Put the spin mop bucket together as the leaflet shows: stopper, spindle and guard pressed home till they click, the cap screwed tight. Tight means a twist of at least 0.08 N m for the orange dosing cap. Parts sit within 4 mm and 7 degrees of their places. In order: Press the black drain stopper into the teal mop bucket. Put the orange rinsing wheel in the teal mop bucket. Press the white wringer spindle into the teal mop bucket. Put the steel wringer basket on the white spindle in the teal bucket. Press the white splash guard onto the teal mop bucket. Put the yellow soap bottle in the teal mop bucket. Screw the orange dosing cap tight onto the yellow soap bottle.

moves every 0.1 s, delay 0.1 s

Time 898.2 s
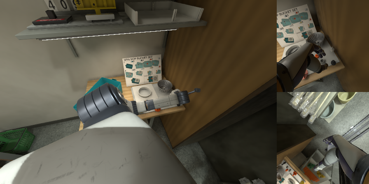C549 R595634187489540591539586467096t515488623i521606624m504606625r487607622l472604602e513619133 L585651363541591509521500402029t515475624i523431625m506431625r490460566l479461559e488626323 E562549

L508531510500499501500
L504526504
L502519502e502500499
L500510501
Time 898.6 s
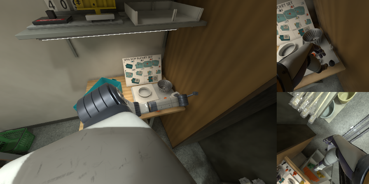C549 R595634187489540591539586467096t515488623i521606624m504606625r487607622l472604602e513619133 L588663366540591509522500402029t515475624i523431625m506431625r490460566l479461559e492626321 E562549

L499504501
hold
hold
hold
L508507501
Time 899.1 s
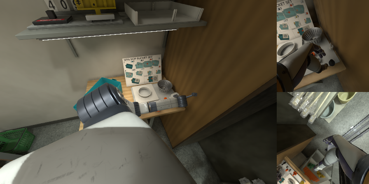C549 R595635187489540591539586467096t515488623i521606624m504606625r487607622l472604602e513619133 L587665366540591509522500402029t515475624i523431625m506431625r490460566l479461559e492626321 E562549

L516515502
L520522503500499500500
L517523503
L510521502
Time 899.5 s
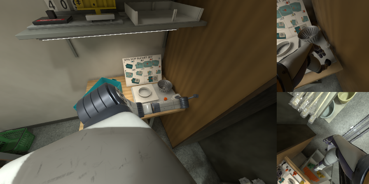C549 R595635187489540591539586467096t515488623i521606624m504606625r487607622l472604602e513619133 L593671367540591509523500403029t515475624i523431625m506431625r490460566l479461559e497626320 E562549

L504516500500500500500
L500509500
L500503500
hold
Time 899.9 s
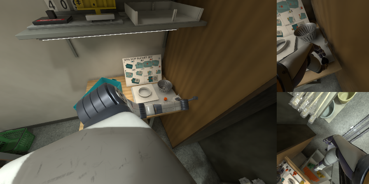C549 R595635187489540591539586467096t515488623i521606624m504606625r487607622l472604602e513619133 L595676368540591509523500403029t515475624i523431625m506431625r490460566l479461559e501626318 E562549

hold
hold
Lt500495500i500503500m500504500
hold
Lt500495500i500503500m500504500
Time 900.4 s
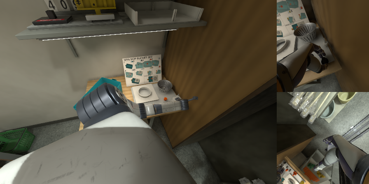C549 R595635187489540591539586467096t515488623i521606624m504606625r487607622l472604602e513619133 L595676368540591509523500403028t515475624i523432625m506432625r490460566l479461559e501626318 E562549

Lt500496500i500503500m500504500
Lt500497500i500503500m500504500
Lt500497500i500503500m500504500
Lt500496500i500503500m500504500
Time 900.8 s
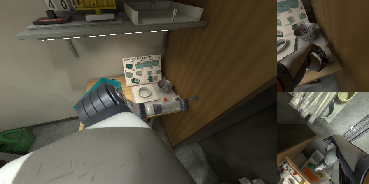C549 R595635187489540591539586467096t515488623i521606624m504606625r487607622l472604602e513619133 L595676368540591509523500403017t515469624i523436625m506438625r490460566l479461559e501626318 E562549

Lt500496500i500504500m500504500
Lt500496500m500505500
Lt500501500i500504500m501500500
L499495500i500504501m500499500
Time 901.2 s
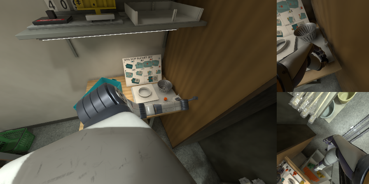C549 R595635187489540591539586467096t515488623i521606624m504606625r487607622l472604602e513619133 L595676368540591509523500403011t515466625i523440625m506442626r490460566l479461559e501626318 E562549

L498484501i500504500
L491474503t501494499i500501499m500503499e489498509
L479468505500499501500t501487497i499502498m500506498r500500497l500499498
L464471508l501500497
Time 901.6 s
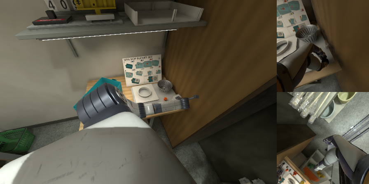C549 R595635187489540591539586467096t515488623i521606624m504606625r487607622l472604602e513619133 L594671368540591510523500403011t515468625i524443626m506441625r490460566l479461559e499625319 E562549

L453477511500499501500i499505499m499505498r500500497l501500497
L446483513500499502500t501488496i499507498m499507497r500500497l501499498
L445484513500498502500t501487495i499508497m500508496r500500497l501500498e451495512
L445484513500498502500t501484494i499508497m500508496r500500497l500500498e450492512
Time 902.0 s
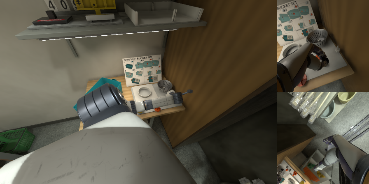C549 R595635187489540591539586467096t515488623i521606624m504606625r487607622l472604602e513619133 L577662372538592510524501403008t515464624i523441625m506442625r490460563l479461556e484626324 E562549

L444484513500498502500t502482494i499508497m500509496r500500497l500500498e449489511
L444485513t502481493i498508497l500500498e450486508
L443485514500498502500t501485494i498507497m499508496r500499497l500499498e449483507
L444486514t501487496i499506498m499507497l500499498e450480505
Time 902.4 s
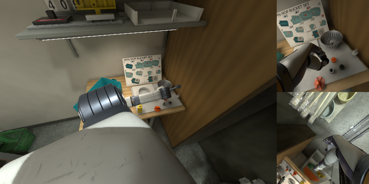C549 R595635187489540591539586467096t515488623i521606624m504606625r487607622l472604602e513619133 L555655377536593511527501404007t515464624i524442625m507443625r491460559l479460554e464622328 E562549

L444486514500498502500t501488496i499506498e451478503
L445486513500498502500r499499499l500499499e452476500
L444486513500498502500
L444486514500498502500
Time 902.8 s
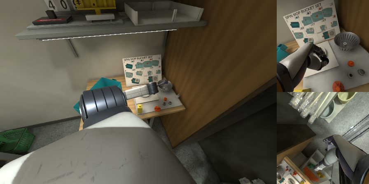C549 R595635187489540591539586467096t515488623i521606624m504606625r487607622l472604602e513619133 L533650382534593512529502404007t515464624i524442625m506443625r490459557l479459552e444613329 E562549

L443487514500498502500r500499499
L444487514500498502500t501487496
L443488513500498502500t501488496r500499499e462477479
L443488513500498502500e465478477
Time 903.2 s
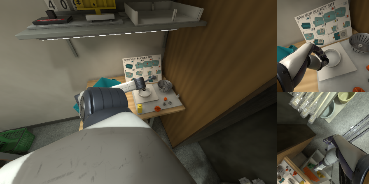C549 R595635187489540591539586467096t515488623i521606624m504606625r487607622l472604602e513619133 L511644388531594513531503405007t515464624i524442625m506443625r490458556l478459551e427604324 E562549

L442489513500498502500e468480474
L443489514500498501500t501487496i499507498e474485472
L443489514500498501500t500488496i499506498e481496467
L444489513501498502500t501486495i499507497m500507496e489507465
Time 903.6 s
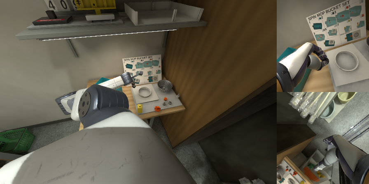C549 R595635187489540591539586467096t515488623i521606624m504606625r487607622l472604602e513619133 L489640393529595513533503406007t515464624i524442625m506443625r490457556l478459551e415596315 E562549

L443490512501498502500t501487496m500507497e494510467
L443490513501498502500t501485494m500508496e498511471
L443491513500498502500t501487495i498506498m500507497e502511477
L446491512500498502500t501485495i498507498m499508496e502509483
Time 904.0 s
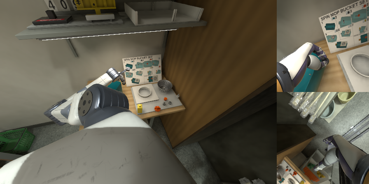C549 R595634187489540591539586467096t515488623i521606624m504606625r487607622l472604602e513619134 L466636398527595515536504407007t515464624i524442624m506443625r490457556l478459551e411598302 E562549

L450492511500498502500t501483494i498508497m499509496e503508488
L457496510t501482494e504509492
L464502508500498501500t501484494
L475509506t501482494
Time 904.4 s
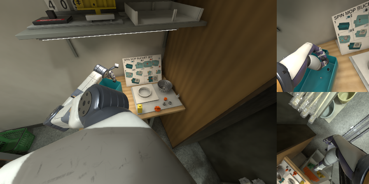C549 R595635187489540591539586467096t515488623i521606624m504606625r487607622l472604602e513619133 L447633403524596515538505407007t515464624i523442625m506443625r490457556l478459551e412602297 E562549

L487513503t501485495i499507498m500508496
L495513501t501488496i499506498m500507497
L499508500
hold
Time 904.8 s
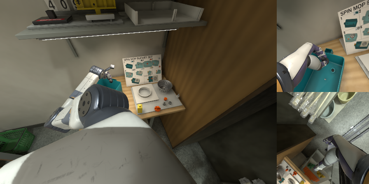C549 R595634187489540591539586467096t515488623i521606624m504606625r487607622l472604602e513619133 L440637404524596515539505408007t515464624i524442625m506443625r490457556l478459551e413603295 E562549

hold
hold
L502506497504500501500
L503513494506500501500
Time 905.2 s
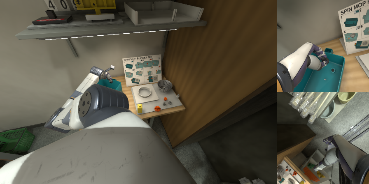C549 R595634187489540591539586467096t515488623i521606624m504606625r487607622l472604602e513619133 L440637404524596515539505408007t515464624i524442625m506443625r490457556l478459551e413603295 E562549

L503525493506500501500t501487496
L502533495t500488496
L501542498
L500546500501500500500
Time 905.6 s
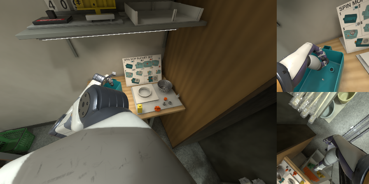C549 R595634187489540591539586467096t515488623i521606624m504606625r487607622l472604602e513619134 L440646403522595522539512408007t515464624i524442625m506443625r490457556l478459551e416609290 E562549

L500545500
L501540500t501487496
L500534499t501488496e509508501
L500527500t501487496
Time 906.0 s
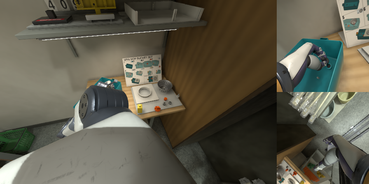C549 R595634187489540591539586467096t515488623i521606624m504606625r487607622l472604602e513619133 L441664403523595522538512409007t515464624i524442625m506443625r490457556l478459551e422615288 E562549

L500521500t501488496
L500516500
hold
hold
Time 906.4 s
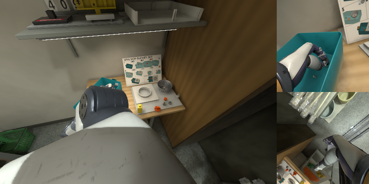C549 R595634187489540591539586467096t515488623i521606624m504606625r487607622l472604602e513619133 L441673402522595522539512409007t515464624i524442625m506443625r490457556l478459551e425617288 E562549

hold
L500500500
hold
L500502500499500500500
L500503500
L500505500499500500500
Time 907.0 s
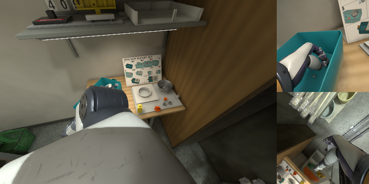C549 R595634187489540591539586467096t515488623i521606624m504606625r487607622l472604602e513619133 L441673402522595522539512409007t515464624i524442625m506443625r490457556l478459551e425617288 E562549

L500506500
L500506501
L500506501
L500506500
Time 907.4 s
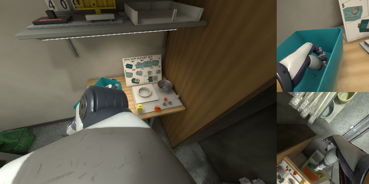C549 R595634187489540591539586467096t515488623i521606624m504606625r487607622l472604602e513619133 L441675402522595521539511408007t515464624i524442625m506443625r490457556l478459551e425617289 E562549

L500506499
L500506500
L500506500
L500506500
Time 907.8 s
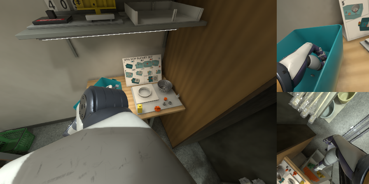C549 R595634187489540591539586467096t515488623i521606624m504606625r487607622l472604602e513619133 L441677403522595521539511408007t515464624i524442625m506443625r490457556l478459551e426618289 E562549

L500500500t501487495i498507497m500508496
hold
Lt500487496
hold
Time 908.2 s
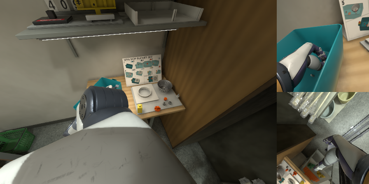C549 R595634187489540591539586467096t515488623i521606624m504606625r487607622l472604602e513619133 L441677403522595521539511408007t515464624i523442625m506443625r490457556l478459551e426618290 E562549

hold
hold
L500499500t500489496i499506498m499507496
L500498499
hold
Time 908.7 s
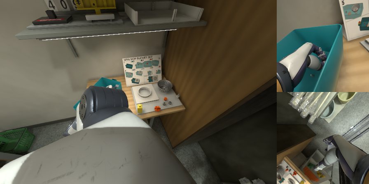C549 R595634187489540591539586467096t515488623i521606624m504606625r487607622l472604602e513619133 L441677403522595521539511408007t515464624i523442625m506443625r490457556l478459551e426618289 E562549

L500497500t501488496i499507498
Lt501486495i499508497m500509496
Lt501484495i499509497
Lt501483494m500510496
Lm500510495
hold
L500498499500500500500t501491497i499504498m500505497
Lt499500500i500499500m499500500
Lt500502500i500498500m499498500
Lt500504500i500496500m500496500
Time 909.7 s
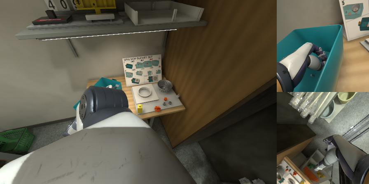C549 R595634187489540591539586467096t515488623i521606624m504606625r487607622l472604602e513619133 L441677402522595521539511408009t515466624i524441625m506442625r490457556l478459551e426618289 E562549

L500492500t500510500i500490500m500488500r500501502l500501502
L500482500t500510500i500489500m501487500r500503503l500501504
L499469500t500507500i500493500m500492500r500502506l500501503
L499457500m500498500r500501504l501501505
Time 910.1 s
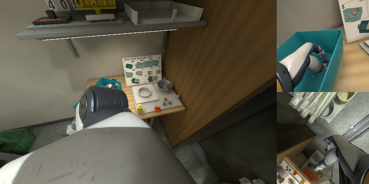C549 R595634187489540591539586467096t515488623i521606624m504606625r487607622l472604602e513619133 L441674403522595521539511408027t515474624i524432625m506432625r490459558l478459553e425617289 E562549

L501448500m500501500r500500503
L503442500r500500502l501501504
L511441498501500499500r500500502l500500502e485485502
L523447496504501499500r500500502
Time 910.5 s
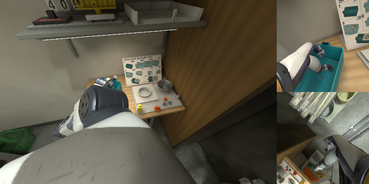C549 R595634187489540591539586467096t515488623i521606624m504606625r487607622l472604602e513619133 L441651403522595521539511409032t515476624i524430625m506430625r490460563l479461558e420612289 E562549

L538458495508501498500r500500502l500500501
L549471493511501497500r500500502
L557482492513501496500
L560489492513501496500
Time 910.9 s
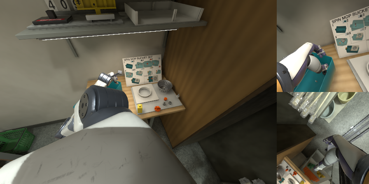C549 R595634187489540591539586467096t515488623i521606624m504606625r487607622l472604602e513619133 L457636400525591532538521410032t515476624i524430625m506430625r490460565l479461560e421613288 E562549

L561493493509500496500e537527498
L562495494503501495500
L562498495498501494500
L561501495496501494500
